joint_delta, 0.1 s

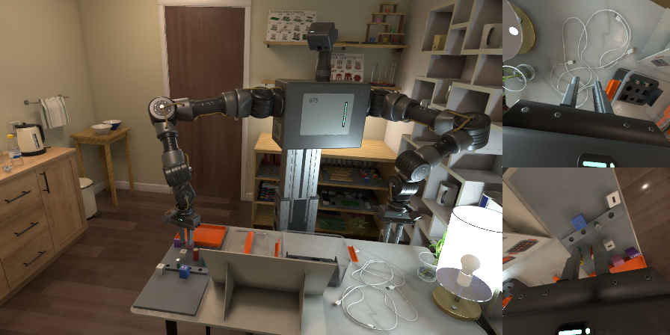R joints 66 86 -119 105 -39 -14 -40, 246 -570 154, -1 0 -100, -60 -80 0, 24. L joints 87 23 -118 111 -60 -17 -18, 448 158 233, 8 -5 -100, -23 -97 3, 26. Torso joints 923. Base. Camera 1248 -516 838, -92 18 -36, 18 98 3

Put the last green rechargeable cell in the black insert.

R442465477401590551472500 L500500500497501502498500 B500500500
